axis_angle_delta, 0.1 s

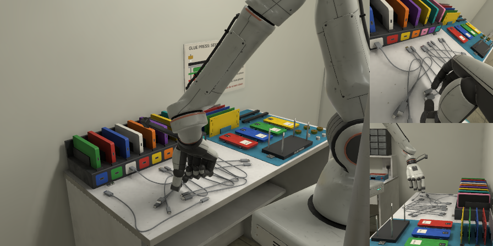R 453 202 49, 9 18 -98, 55 -83 -10, 15, tips 24 41 155, 24 93 156, 9 62 105, -14 57 94, -30 56 84. Base. Camera -317 684 572, 79 -51 -34, -55 -84 -2

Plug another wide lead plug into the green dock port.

position: 0.7 0.7 0.0; rotation: -0.04 0.02 1.00 13.0; gripper: 1.5; thumb: 0.0 0.0 -0.1; index: 0.0 0.0 0.0; middle: 0.0 0.0 0.0; ring: 0.0 0.0 0.0; little: 0.0 0.0 0.0
base: 0.0 0.0 0.0
